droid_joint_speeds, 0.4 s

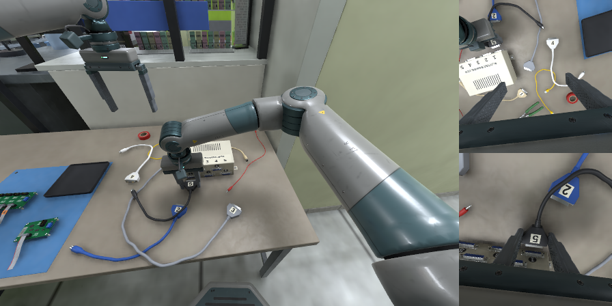R joints 95 -5 -101 96 -92 78 -87, 501 166 826, 10 2 -99, -14 99 0, 53. L joints 125 45 -109 88 114 -98 40, 619 337 1098, 0 0 -100, 0 100 0, 128. Torso joints 607. Base. Camera 139 4 1338, 73 1 -68, 2 -100 0

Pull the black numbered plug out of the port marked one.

[0.07, 0.35, 0.02, 0.34, 0.01, 0.01, -0.02, 0.66, 0.00, 0.00, 0.00, 0.00, 0.00, 0.00, 0.00, 0.00, 0.000, 0.000, 0.000, 0.000]
